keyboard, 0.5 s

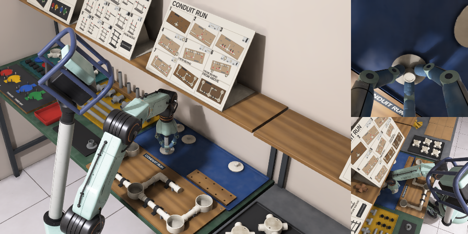R -37 1264 1533, 0 100 0, 86 0 -51, 20, tips 0 -17 147, 16 9 147, -16 9 147. Base. Camera 1294, 0 58 81, 100 0 0

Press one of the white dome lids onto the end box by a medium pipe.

> x20 thumb 0 20 -10 index -23 -13 -15 middle 23 -13 -15
